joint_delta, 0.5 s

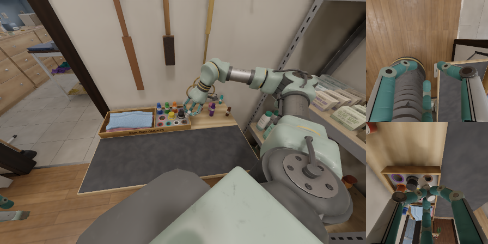R joints 88 74 -88 107 -109 85 67, 475 -370 112, 22 27 -94, -53 84 11, 12, tips 0 -9 145, 15 7 146, -15 7 146. L joints 126 64 -125 134 -116 89 41, 390 301 145, 18 1 -98, 98 1 18, 48, tips 0 32 147, 27 -16 147, -28 -16 147. Torso joints 269. Base. Head -36 46. Camera 90 -47 545, 56 -40 -72, -58 -81 0

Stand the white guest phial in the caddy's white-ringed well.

R485453518443541525649488t500503499i487497494m513497494 L500500500500500500500501t500500500i500500500m501501500 B500500500
